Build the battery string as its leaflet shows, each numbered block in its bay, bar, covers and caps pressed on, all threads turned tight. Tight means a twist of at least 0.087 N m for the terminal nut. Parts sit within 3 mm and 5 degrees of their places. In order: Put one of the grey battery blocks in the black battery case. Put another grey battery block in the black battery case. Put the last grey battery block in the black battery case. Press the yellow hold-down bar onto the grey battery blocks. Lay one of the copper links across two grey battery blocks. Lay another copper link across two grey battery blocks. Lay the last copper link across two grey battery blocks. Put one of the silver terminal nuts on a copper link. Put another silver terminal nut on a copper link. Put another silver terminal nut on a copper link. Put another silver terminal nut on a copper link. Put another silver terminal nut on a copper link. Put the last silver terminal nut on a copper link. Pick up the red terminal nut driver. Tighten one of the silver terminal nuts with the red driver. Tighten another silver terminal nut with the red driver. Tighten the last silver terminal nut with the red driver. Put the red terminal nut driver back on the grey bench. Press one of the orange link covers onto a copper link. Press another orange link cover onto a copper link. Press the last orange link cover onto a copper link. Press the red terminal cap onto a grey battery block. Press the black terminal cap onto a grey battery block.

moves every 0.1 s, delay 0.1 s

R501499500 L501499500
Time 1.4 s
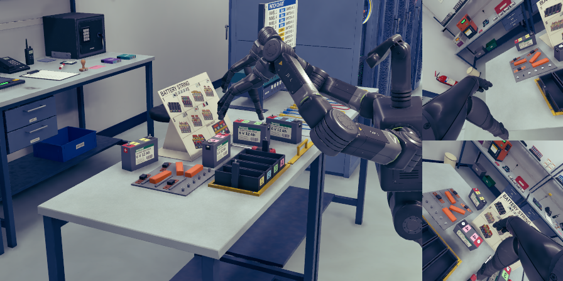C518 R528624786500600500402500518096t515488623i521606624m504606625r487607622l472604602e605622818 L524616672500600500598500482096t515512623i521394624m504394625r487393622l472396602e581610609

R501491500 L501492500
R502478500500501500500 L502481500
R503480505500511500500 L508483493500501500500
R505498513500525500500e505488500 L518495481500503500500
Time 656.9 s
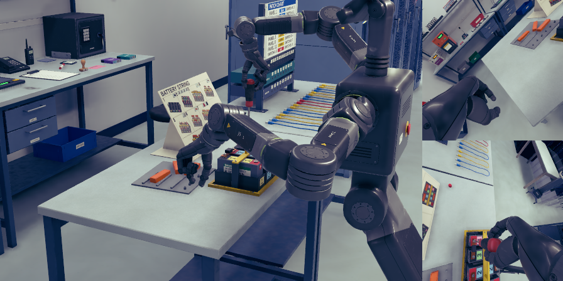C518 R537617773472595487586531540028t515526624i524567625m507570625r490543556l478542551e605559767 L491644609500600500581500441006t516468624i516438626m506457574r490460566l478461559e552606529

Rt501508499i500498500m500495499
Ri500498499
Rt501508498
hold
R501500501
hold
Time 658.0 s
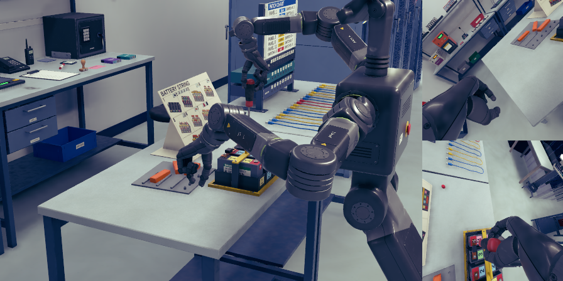C518 R537617773473595486585531543029t516525624i524568625m506570625r490543556l478542551e605560767 L491644609500600500581500441006t516468624i516438626m506457574r490460566l478461559e552606529

R498499503500447500500t500499500i500502500m500503500
R498499502500446500500t499498500i500503500m500503500
R498500501500446500500t499497500m500502500r500499502l500499501e518506510
R497499501500445501500t499497500
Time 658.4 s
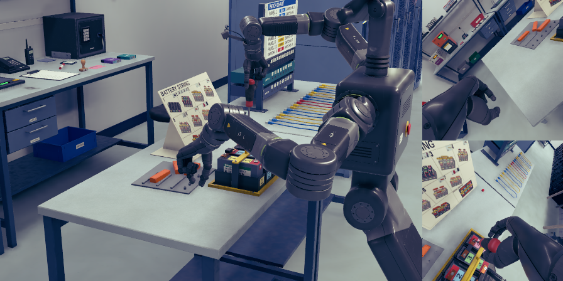C518 R536617773490595470532531590034t516523624i524570625m506573625r490543556l478542551e611561770 L491644609500600500581500441006t516468624i516438626m506457574r490460566l478461559e552606529

R497499500500445501500i500502501r500498506l500499504
R498500499500445500500r500499504l500499503e516510510
R498499498501445500500l501498504
R498498498501445501500t500499500r500500502l501499505
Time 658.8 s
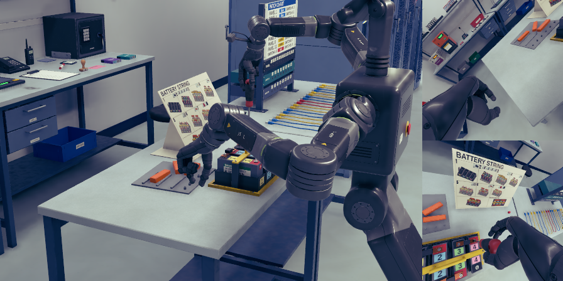C518 R536617773514595472457531585037t515521624i524573626m506573625r490541561l478540554e618565774 L491644609500600500581500441006t516468624i516438626m506457574r490460566l478461559e552606529

R499500497500446500500e509514508
R500500497500445500500r500500502
R501499497500445500500r500500502
R501499497500446500500r500500502l500500501e498512504
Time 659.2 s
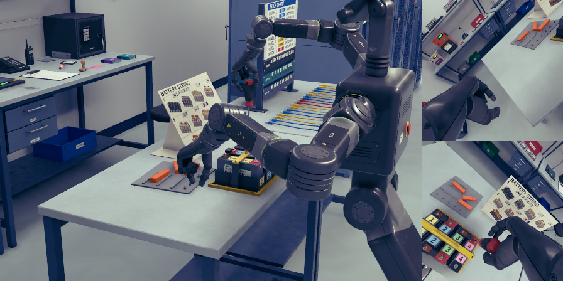C518 R536617772530595491409531529038t515520624i524573626m506573625r490541563l479539559e621570778 L491644609500600500581500441006t516468624i516438626m506457574r490460566l478461559e552606529

R502500497500445500500r500500502
R502500497500445501500e490507500
R503500498500445500500r500499501
R503499498500445500500
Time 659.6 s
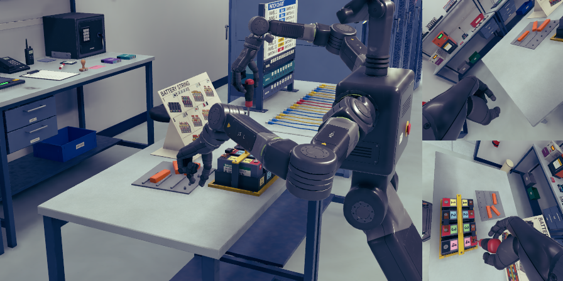C518 R536617772527595515416531455038t515520624i524573626m506573625r490541565l479539560e619575779 L491644609500600500581500441006t516468624i516438626m506457574r490460566l478461559e552606529

R504499499500445500500
R504500500500449500500e482504496
R503500500500467500500e488499496
R501499500500487500500
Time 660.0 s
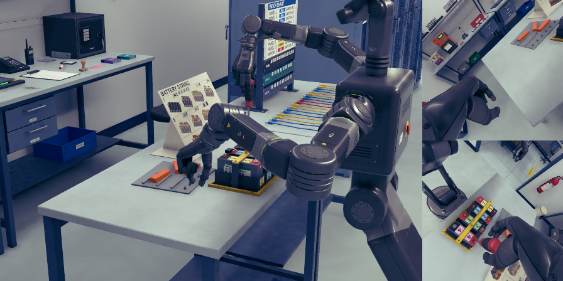C518 R537617771510595529469531410038t515520624i524573626m506573625r490540566l479539560e611578778 L491644609500600500581500441006t516468624i516438626m506457574r490460566l478461559e552606529

hold
hold
hold
hold
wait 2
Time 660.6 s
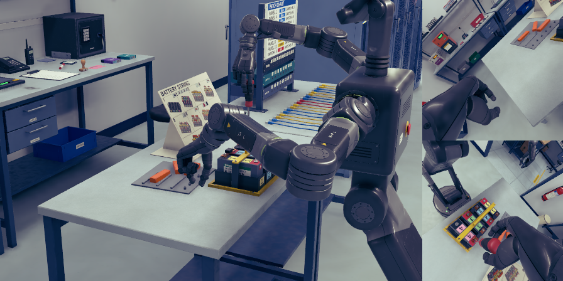C518 R536617772509595530473531409038t515520624i524573626m506573625r490540566l479539560e610577777 L491644609500600500581500441006t516468624i516438626m506457574r490460566l478461559e552606529

hold
R501499500500506500500t500502500i500497500m500498500
R500499500500514500500t500508500i500491500m500492500
R499499501500530500500t500509500m500491500
R498500502500545500500t500505499i499497499m500498499
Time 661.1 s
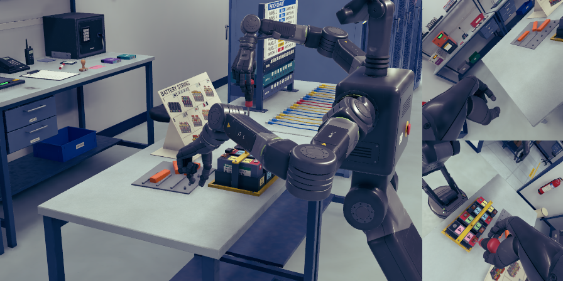C518 R536617771513595528461531414030t515524625i524568626m506569625r490540566l479539560e611577777 L491644609500600500581500441006t516468624i516438626m506457574r490460566l478461559e552606529

R498500503500553501500t501509498i499497499m500499499r500500497l500500498e519493504
R499499503500555501500t502514496i499495498m500497498l501500497
R499499503500556501500i499493498m500495498r500500497
R499500503499555500500t502513497i499491498m500493498r500500497l501501497e512490499
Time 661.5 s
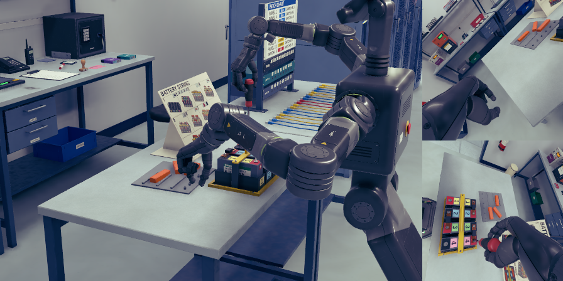C518 R536617772529595512412531465027t515526624i524568625m506568625r490540563l479539557e618575779 L491644609500600500581500441006t516468624i516438626m506457574r490460566l478461559e552606529

R500499503499555500500r500500497
R501499503500555500500r500500497l500500498
R501500503500555500500r500500497l500500498e500485494
R502500503500555500500
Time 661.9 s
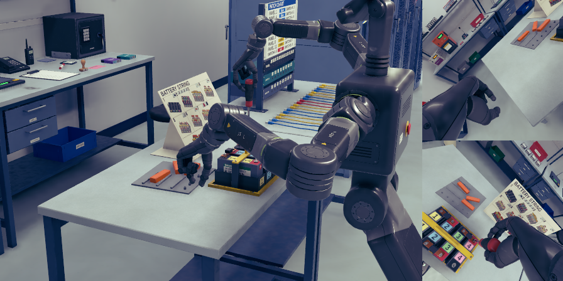C518 R536617772528595487413531539027t515526624i524567625m507568625r490540560l479540555e622571778 L491644609500600500581500441006t516468624i516438626m506457574r490460566l478461559e552606529

R503499503500555500500t502514497r500501498l500501498
R503499503500555500500e488485490
R503500503499556499500
R503500502499555499500t503514497r499501499l500501499
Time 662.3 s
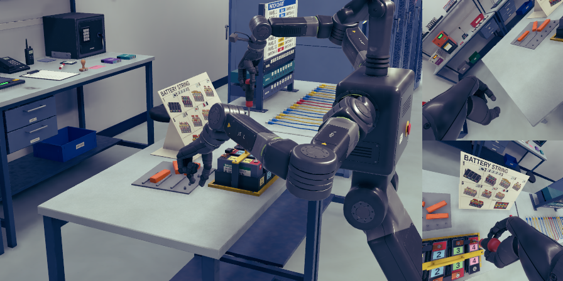C518 R536617773510595471467530589026t515526624i524567625m507568625r490541558l479541552e619565775 L491644609500600500581500441006t516468624i516438626m506457574r490460566l478461559e552606529

R503500501500555500500e482490489
R504500500500556500500
R504500500500555500500r500501499l500500499e482493489
R504500499499555500500e482494489
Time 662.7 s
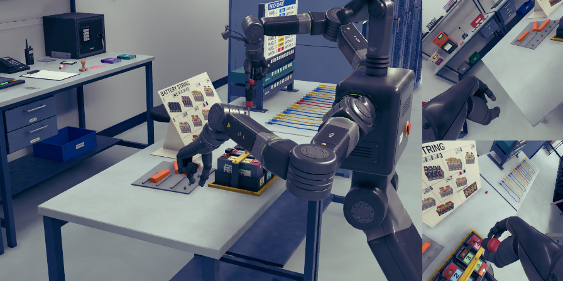C518 R536617773486595472542531585027t515526624i524567626m507568625r490541557l478542552e612561771 L491644609500600500581500441006t516468624i516438626m506457574r490460566l478461559e552606529

R503500499499554500500e483497491
R503500499499551500500
R502500499500533500500
hold
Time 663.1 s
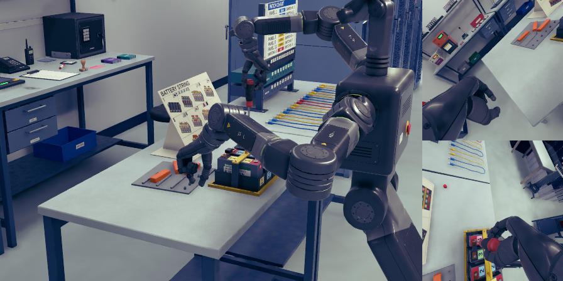C518 R537617773471595489589531535027t515526624i524567625m507568625r490542556l478542551e606559767 L491644609500600500581500441006t516468624i516438626m506457574r490460566l478461559e552606529

hold
R501500501499500500500
hold
hold
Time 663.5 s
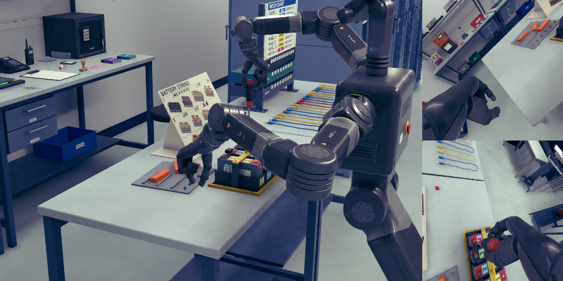C518 R537617773471595490590531530027t515526624i524567625m507568625r490542556l478542551e605560767 L491644609500600500581500441006t516468624i516438626m506457574r490460566l478461559e552606529

R501500501500497500500t502511498i499494499m499496499r500501500
R501500501500495500500t501504499i500498499m500499499
R501500501500490500500t500499500i500501500m500501500r500499500
R500500502500483500500i500501500m501502500r500499500
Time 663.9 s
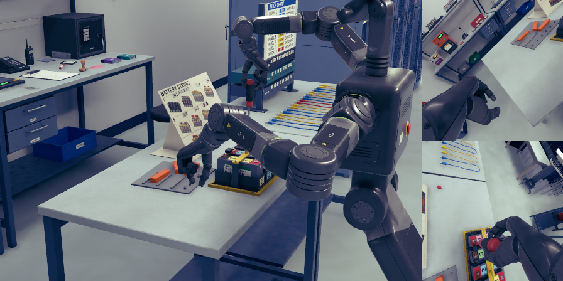C518 R537617773472595489589531535028t516525624i524568625m506568625r490543556l478542551e605560767 L491644609500600500581500441006t516468624i516438626m506457574r490460566l478461559e552606529

R499499503500467501500t499498500i500502500m500502500e509498503
R498499503500450501500t500498500i500502500m500503500
R498499502500441500500t500496500i500505500m500504500r500500501l500499501
R498499501500440500500t500497500r500498503e519506511
